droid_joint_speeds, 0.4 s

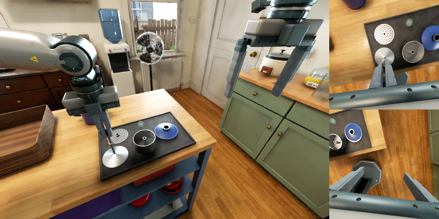R joints 147 48 -113 111 -49 98 -122, 449 -268 300, 0 0 -100, 0 -100 0, 128. L joints 128 40 -108 126 -68 81 -83, 470 176 142, 8 2 -100, 29 -96 0, 7. Torso joints 604. Base. Camera 142 -5 466, 82 -4 -58, -5 -100 0

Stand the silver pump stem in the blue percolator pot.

[0.00, 0.00, 0.00, 0.00, 0.00, 0.00, 0.00, 0.00, 0.07, 0.01, 0.07, -0.09, 0.12, 0.10, -0.08, 1.00, 0.000, 0.000, 0.000, 0.000]
